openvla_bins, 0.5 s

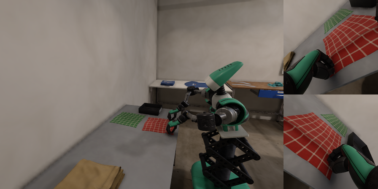R 307 265 1436, -6 95 29, -97 -13 21, 0, tips 16 51 118, 22 56 124, 4 56 123, -13 56 122, -28 58 109. L 258 328 1222, -7 95 30, 97 14 -22, 2, tips 15 -41 123, 21 -57 125, 4 -59 125, -13 -57 122, -28 -59 110. Base. Camera 681, -1 -96 -29

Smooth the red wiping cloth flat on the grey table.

127 127 128 128 128 129 0 129 141 123 127 122 126 128 125 127 128 126 128 128 125 128 128 127 128 128 128 128 0 129 116 123 127 135 126 128 131 127 128 130 128 129 131 128 128 128 128
